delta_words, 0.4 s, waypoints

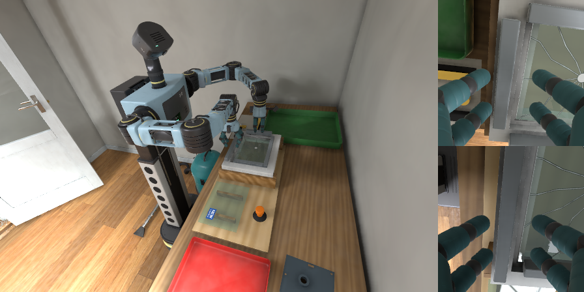R -2 612 807, 0 100 -1, 98 0 -22, 38, tips 19 -27 131, 19 27 132, -19 28 132, -19 -26 131. L 151 612 921, 0 100 0, -23 0 -97, 38, tips 19 27 131, 19 -27 131, -19 -27 131, -19 27 131. Base. Camera 756, -7 61 79, 99 11 0

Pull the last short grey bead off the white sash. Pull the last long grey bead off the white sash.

R right 25 up 3 near 40 ccw 30 tipleft 1 close 1i500500500m500499500r500499500 L right 13 up 2 near 45 ccw 30 open 1i500499500m500500500r500501500 B500500500
